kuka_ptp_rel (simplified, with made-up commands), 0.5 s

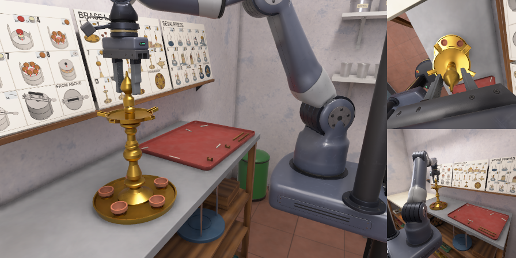R joints -40 40 44 0 96 132, 483 350 316, 0 1 -100, 100 -4 0, 46. Torso joints 479. Base. Camera 1 829 427, 49 -81 -31, -85 -52 0

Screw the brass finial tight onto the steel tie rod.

PTP_REL {A1 -0.01, A2 0.17, A3 -0.31, A4 -0.03, A5 0.40, A6 -59.55}
